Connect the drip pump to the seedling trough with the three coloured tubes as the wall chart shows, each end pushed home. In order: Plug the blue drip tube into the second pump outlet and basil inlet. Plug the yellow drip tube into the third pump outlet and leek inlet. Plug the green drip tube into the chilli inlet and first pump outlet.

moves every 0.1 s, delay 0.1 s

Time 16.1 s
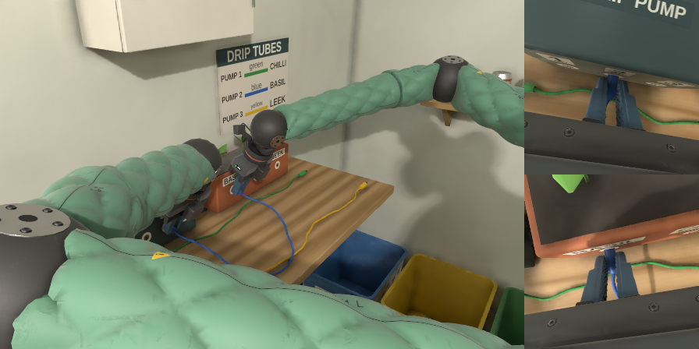C525 R484622486462588529561500579012e623554511 L449622441461587531562500578013e461543302

hold
hold
R501498500 L501498500
R500498501500500500522 L500498501500500500522
hold
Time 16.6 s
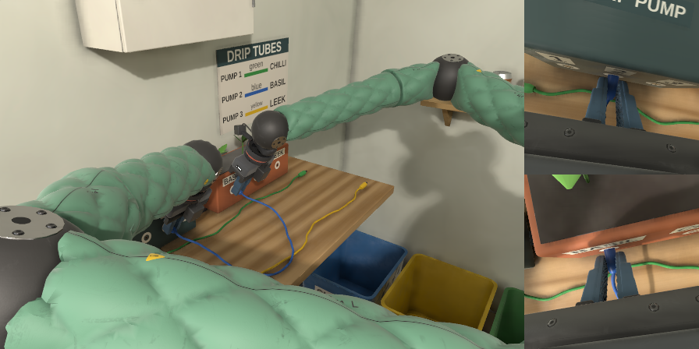C525 R484622485461587530561500579012e624553511 L449622441461586532563500578013e461543301

hold
R500499500
R502498500 L502497499
R506493499 L504492497500499500500
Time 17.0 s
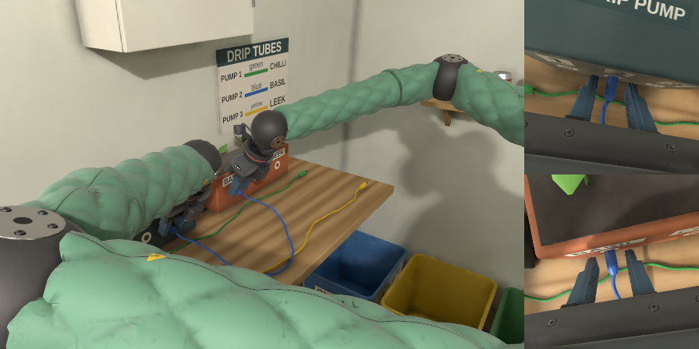C525 R484622486461587530561500579034e623553511 L449622442461586532563500578035e461543301

R510487498501502500500 L507487494500498500500
R516484499501508500500 L510484490500492501500
R522484502500514500500 L512485487500485500500e504489508
R528486505500518500500 L513486484500481500500e504489510
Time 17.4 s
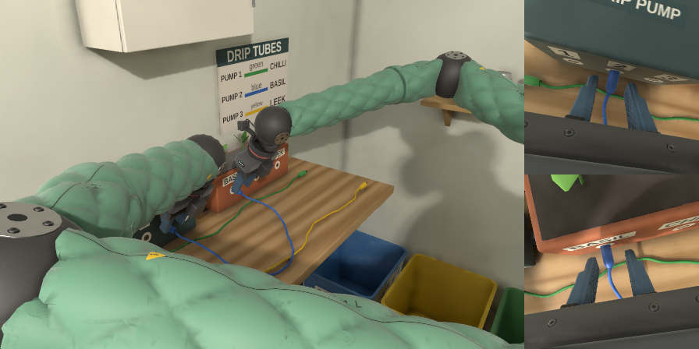C525 R487618485463587532565500576034e626550511 L451618439459586530558500581035e462541300

R534488507500519500500 L515488482499480500500e503492509
R538489508500520500500 L516489479499480500500e503493507
R541490510500520500500 L517491477500480500500e503493506
R545492511500520500500 L519492475500480500500e503492505
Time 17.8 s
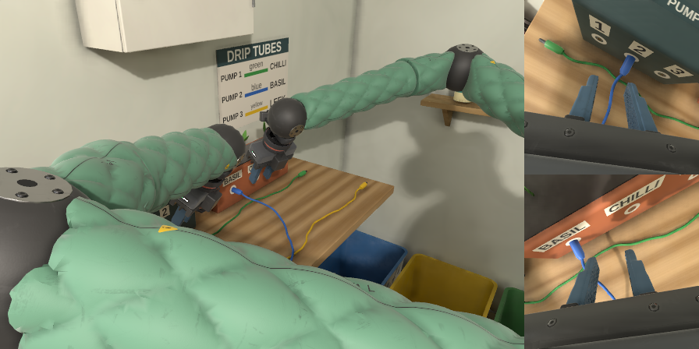C525 R500613488472587541583500556034e632546512 L457613432452586517534500594035e464536301

R547494511500519499500 L520493474500480500500
R549496512500520499500e523499505 L520495474499480500500
R550497513500520499500e525500505 L520497473499480500500
R550498513500520500500e527502505 L520498473499480500500
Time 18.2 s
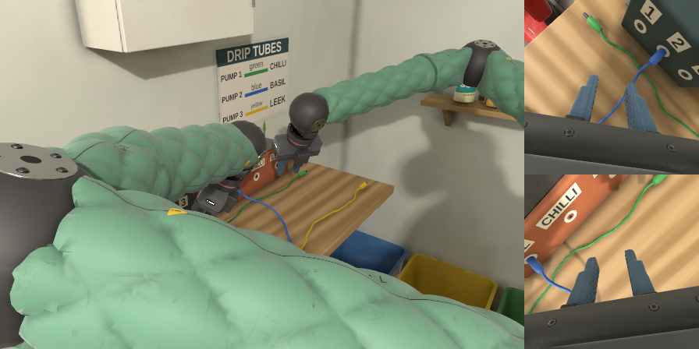C525 R520611493485587547595500530034e644544515 L465611421449586503505500600035e465532300

R551500513500520500500e528504505 L521500473500479500500
R549502512500520499500 L521501474500480500500
R549503512500520499500 L520503474500479500500
R545504511500520499500 L518504475499479499500
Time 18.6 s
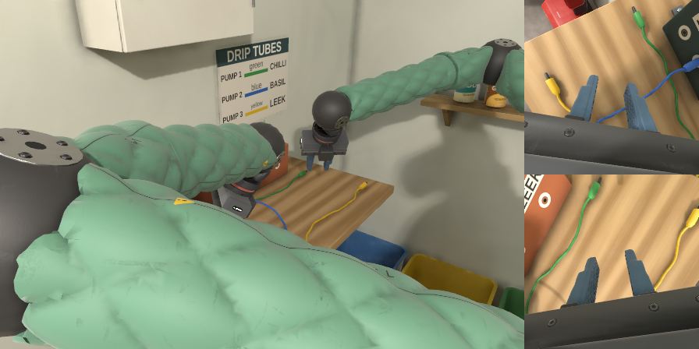C525 R540611499498587549600501502034e658545517 L473611410450586488476499597035e466530300

R542505511500520499500 L517506477499480499500
R537506509501520499500e515506502 L515507480500480500500e499503508
R534508507501520499500e512506502 L514509481500480500500e499503508
R528508505500520499500e507507502 L513509484500480499500
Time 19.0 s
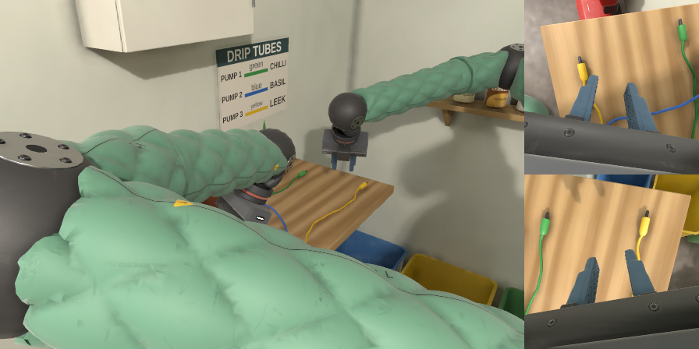C525 R558614504513587548596500474034e669548518 L480614401456586474449500586035e466530300

R523510504500519500500e503509502 L510510487500481499500
R515509502500517500500 L507510490500482500500
R509508500500514499500 L505508493500486500500
R505505499500510499500 L503506496500490500500
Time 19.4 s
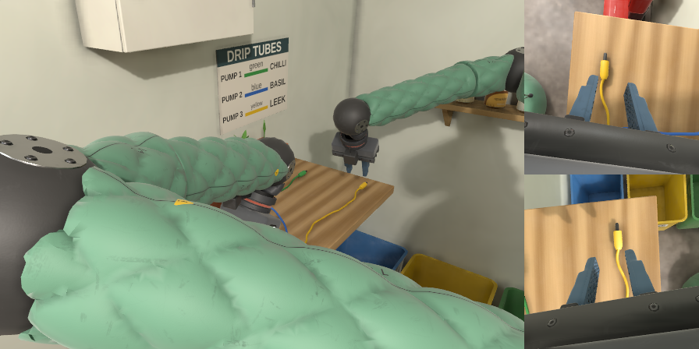C525 R568618506525587543586500449034e673550519 L485618396465586463427500569035e465532302

R503503499500506500500 L501503497500494500500
L501501498500497500500
hold
hold
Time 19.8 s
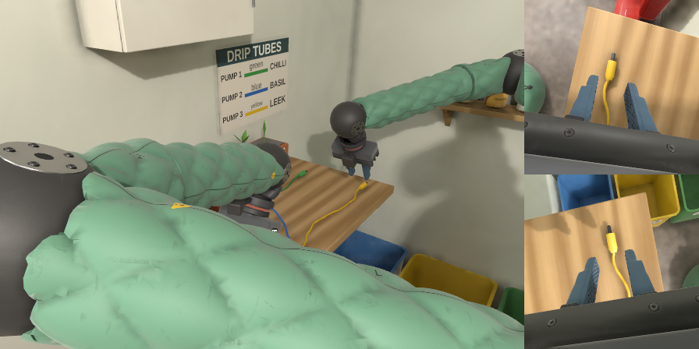C525 R569621506530587540580500440034e672552519 L485620395469586460420500561035e465533303

hold
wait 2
R500498498 L499498498
R499498497
hold
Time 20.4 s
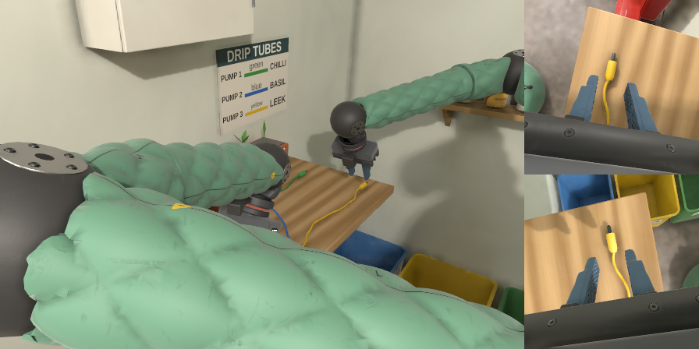C525 R569620506530587540580500440034e672551519 L485620395469586460420500561035e465533302

R500498498
hold
hold
R504505503 L498506495
R507512507501501499500 L496514492
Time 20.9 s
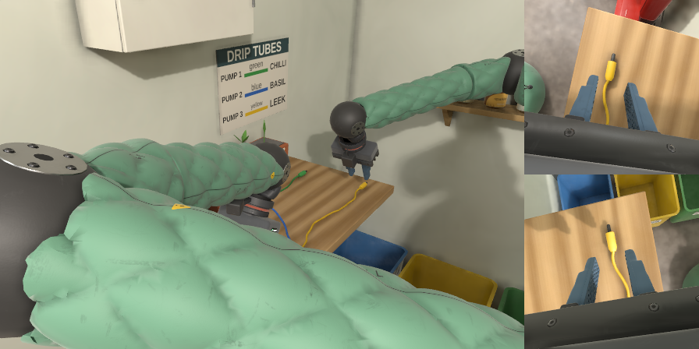C525 R569620506530587540580500440034e672551519 L485620395469586460420500561035e465533302

R509517509 L495519490500500499500
R508518509 L494519490
R508517508e501507501 L494517490
R506513506 L496513492
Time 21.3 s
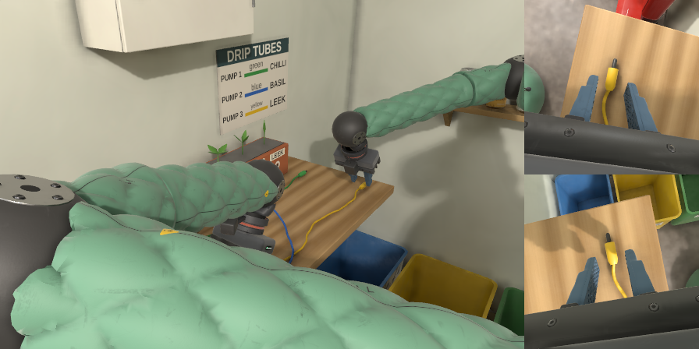C525 R573629511531586540580499439034e675556520 L482629391470586460420500561035e463539299

R503507503 L498507494
R502503501 L499503497
R501500500 L499501498
hold
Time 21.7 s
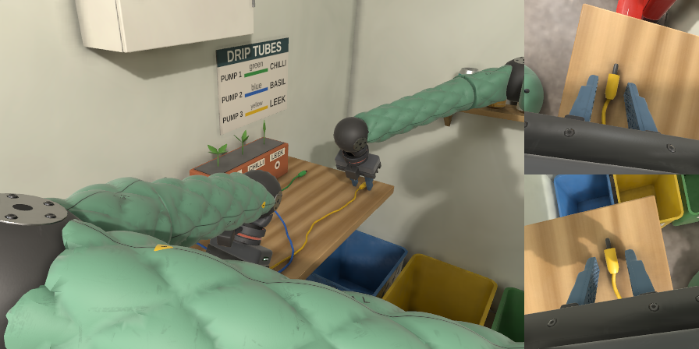C525 R574632512531586540580500439034e676556520 L482632390470586460420500561035e462540298

hold
R500498498501500500466 L500499499500500500466
hold
hold
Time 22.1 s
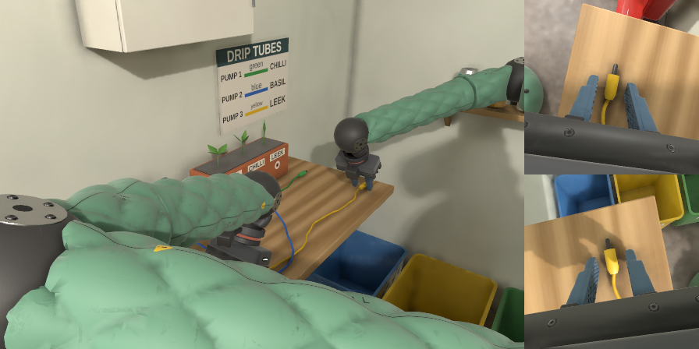C525 R574632512531586541580500440034e676556520 L481632390470586460420500561035e462540298

hold
hold
hold
R500497499 L501498499
R500492499500499500500 L500493499500501500500e501496504
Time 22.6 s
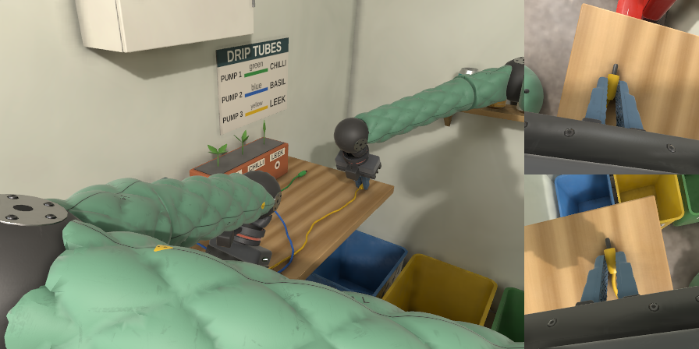C525 R574632512531586541580500440012e676556520 L481632390470586460420500561013e462540298

R499487499500497500500 L500487500500503500500
R498483500500491500500 L499483502500509500500
R496482500500485500500 L498482503500515500500
R493482501500483500500 L497482506500518500500
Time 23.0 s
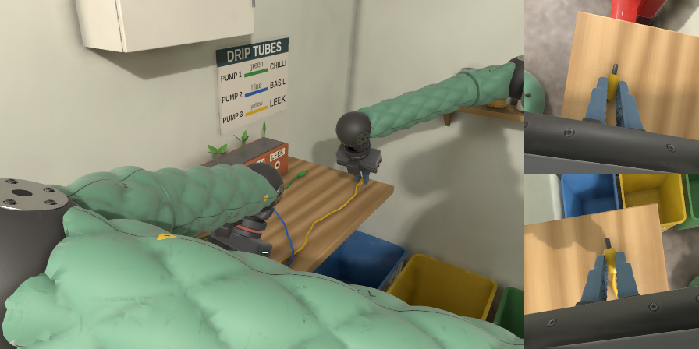C525 R573627512527586543585500447012e678555520 L481627390466586462426501568013e463537298

R490482501500482500500 L496482509501519500500
R488482501500481500500 L496483512501519500500
R487484501500481500500 L495485513500519500500e502494502
R485485501500481501500 L495486516500519501500e502494505
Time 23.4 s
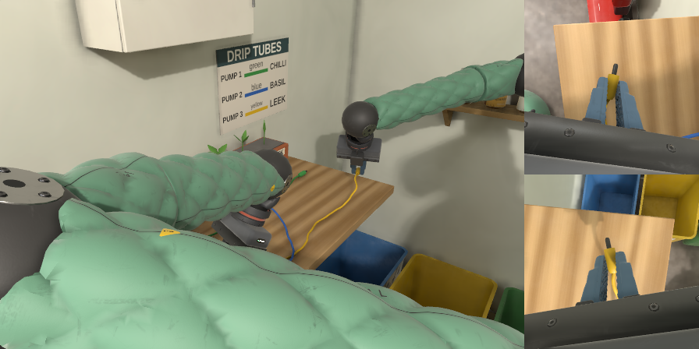C525 R569620513515586549596499471012e681553519 L479620395458587473447500585013e464534295

R482487501500481501500 L495487518501519501500e502496505
R480488502501481500500e493494499 L495488520501519500500
R479489502501481500500 L494490522500519500500
R477490501500481500500 L493491525500520500500
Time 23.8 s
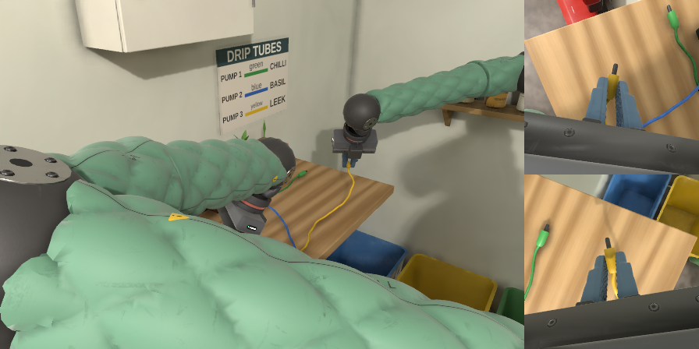C525 R561615514501586551600500499012e681551518 L477615403452586486473500596013e465531296

R476492501500481501500 L494493526500520500500
R474494501500481501500 L493494528501519500500
R474495501500481500500 L493495529501519500500e499503512
R473496501500481500500 L493497529501519500500e499503512
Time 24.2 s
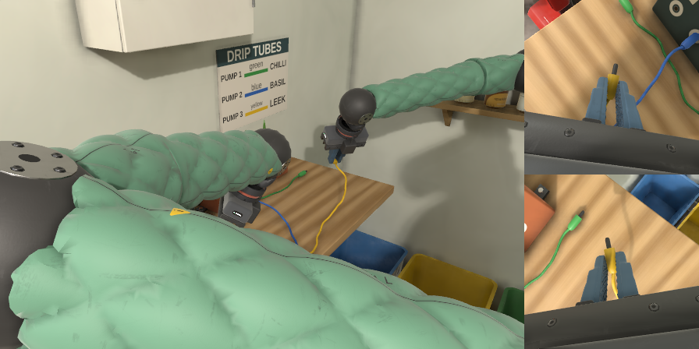C525 R550613515487586549597500526012e680550518 L474613415450586500500501600013e465531298

R472497502500481501500 L492498530501520500500
R472500502500482501500 L493500530501519500500
R472501502500481500500 L492501530501519500500
R472503502500481500500e484503501 L492504530500520500500
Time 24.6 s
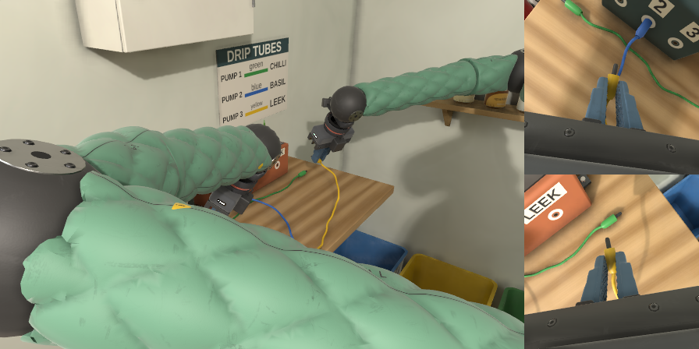C525 R538613517474586544586500551012e676551519 L471613428452586514528500596013e465532302

R473504502500481501500 L491505528501519500500
R475505502500482501500 L492506525501518500500e497512511
R477507503500483501500 L492507523501518500500e497512511
R479510505500487500500 L491510521501513500500
